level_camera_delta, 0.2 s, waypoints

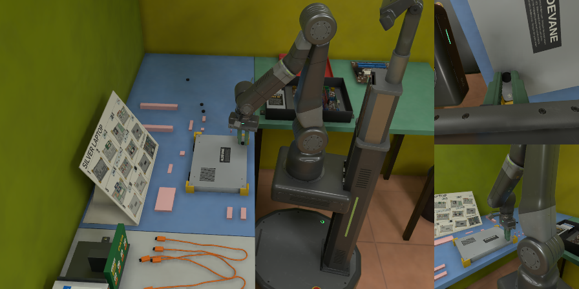R 105 1109 1329, 0 100 0, -97 0 25, 14. Base. Camera 1151, 0 65 76, 100 0 0

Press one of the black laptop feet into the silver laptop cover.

R500508500501500500496 B500500500
